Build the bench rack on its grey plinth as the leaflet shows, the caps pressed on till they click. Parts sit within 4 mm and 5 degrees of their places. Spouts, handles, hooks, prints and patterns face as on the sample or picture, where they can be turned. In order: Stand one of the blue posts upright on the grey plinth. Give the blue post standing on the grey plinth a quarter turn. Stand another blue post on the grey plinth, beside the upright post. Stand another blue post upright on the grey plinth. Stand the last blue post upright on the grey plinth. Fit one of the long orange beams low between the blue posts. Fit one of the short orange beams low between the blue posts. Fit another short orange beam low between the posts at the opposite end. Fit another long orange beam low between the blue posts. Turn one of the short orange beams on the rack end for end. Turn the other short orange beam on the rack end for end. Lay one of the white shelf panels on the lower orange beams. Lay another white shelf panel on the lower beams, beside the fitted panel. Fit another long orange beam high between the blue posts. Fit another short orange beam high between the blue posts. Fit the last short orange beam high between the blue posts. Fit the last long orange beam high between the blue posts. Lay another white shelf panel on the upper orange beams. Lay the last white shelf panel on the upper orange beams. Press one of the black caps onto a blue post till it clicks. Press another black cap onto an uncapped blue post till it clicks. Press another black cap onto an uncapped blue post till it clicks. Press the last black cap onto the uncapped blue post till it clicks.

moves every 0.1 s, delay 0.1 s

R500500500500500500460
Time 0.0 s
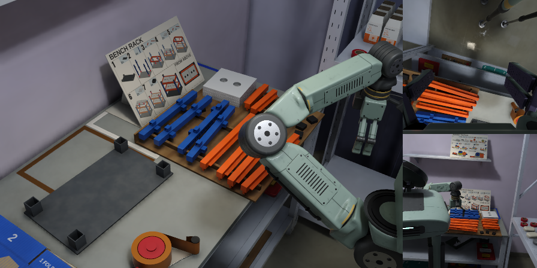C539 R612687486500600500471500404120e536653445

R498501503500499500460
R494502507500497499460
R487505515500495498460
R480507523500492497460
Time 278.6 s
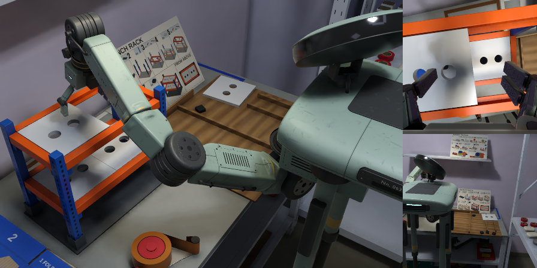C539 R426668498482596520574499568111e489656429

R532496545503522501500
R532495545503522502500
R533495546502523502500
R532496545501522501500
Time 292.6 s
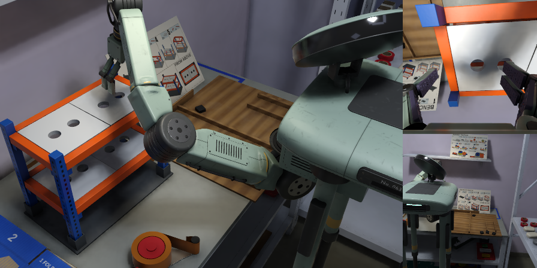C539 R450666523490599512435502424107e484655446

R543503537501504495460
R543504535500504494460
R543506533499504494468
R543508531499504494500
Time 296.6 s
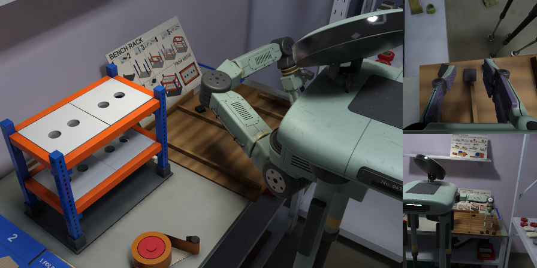C539 R598736585541585466435500424050e512685539

R500525499
R500519500
R500513500
R500507500
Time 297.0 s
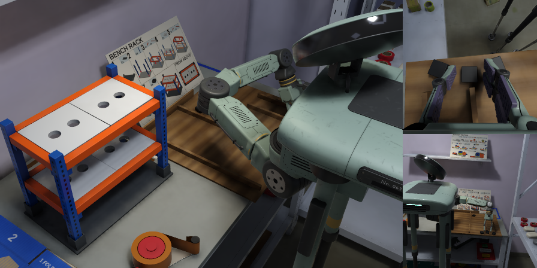C539 R598746585541584465435500424050e512691539

hold
hold
R500500500500500500472
hold
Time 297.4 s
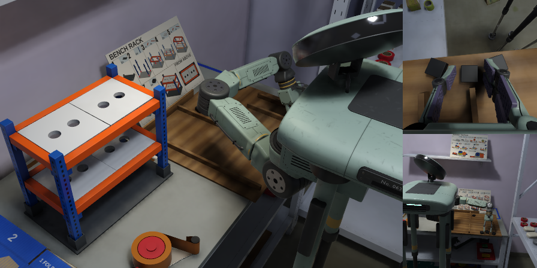C539 R598748585541584466435500424050e511692539

hold
hold
hold
hold
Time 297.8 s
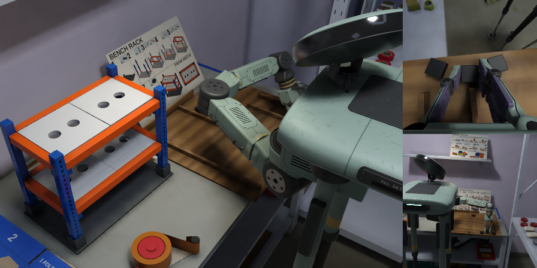C539 R598748585541584466435500424032e512692539

hold
hold
hold
hold
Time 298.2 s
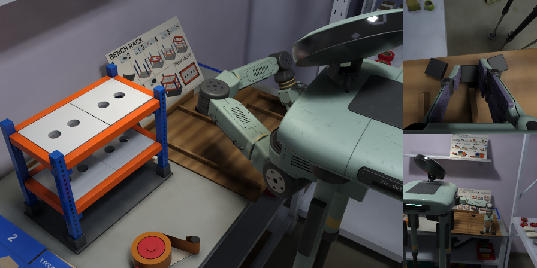C539 R598748585541584466435500424031e512692539

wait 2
R500497500
R500492500
R500485500e501488499
R500478500
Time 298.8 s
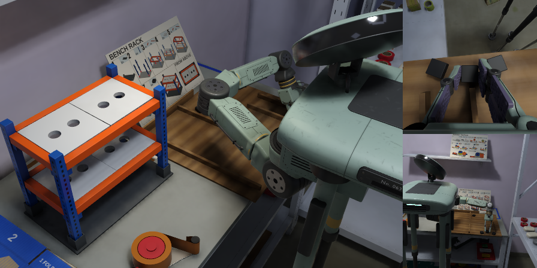C539 R598747585541584466435500424031e512691539

R500477500
R500482500
R500490500
hold
